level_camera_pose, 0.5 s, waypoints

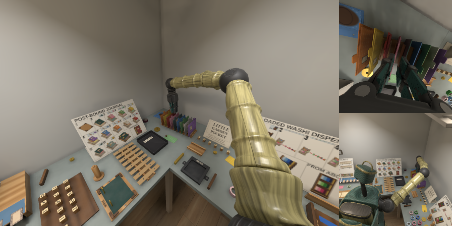R 42 472 864, 14 99 -10, 79 -17 -59, 16. Base. Head -29 30. Camera 634, 0 50 87, 100 0 0
R510618466514599490579483441016 B500500500 E500500

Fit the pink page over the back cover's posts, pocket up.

R511629465515598490580482443017
